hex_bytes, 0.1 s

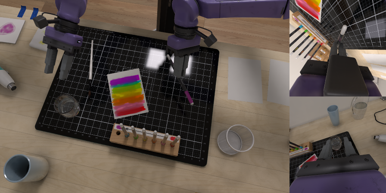R -276 566 286, -32 53 -79, -93 0 38, 39. L 103 632 314, -5 80 -59, 83 36 42, 8. Base. Camera 1499, -2 94 34, 100 2 0

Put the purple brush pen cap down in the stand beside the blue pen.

8008008008008008009497F07A27DF81B819714FEE800800800
